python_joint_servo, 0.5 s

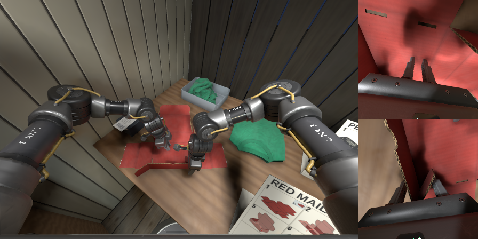R joints 84 10 -115 110 -59 -15 96, 403 -53 26, 0 13 -99, 100 0 0, 60. L joints 82 15 -112 87 -51 -2 69, 517 61 17, 0 -26 -97, 100 -3 1, 19. Torso joints 849. Base. Head 0 48. Camera 127 0 664, 68 0 -74, 0 -100 0
right.servo_j([1.468, 0.182, -2.012, 1.913, -1.028, -0.264, 1.671])
right.gripper.move(0.060)
left.servo_j([1.432, 0.263, -1.956, 1.522, -0.895, -0.026, 1.209])
left.gripper.move(0.019)
torso.move(0.849)
base.move(0.000, 0.000, 0.000)
head.move(0.000, 0.831)

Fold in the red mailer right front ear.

right.servo_j([1.464, 0.151, -2.002, 1.890, -1.036, -0.257, 1.683])
left.servo_j([1.418, 0.257, -1.963, 1.503, -0.886, -0.024, 1.195])
left.gripper.move(0.020)
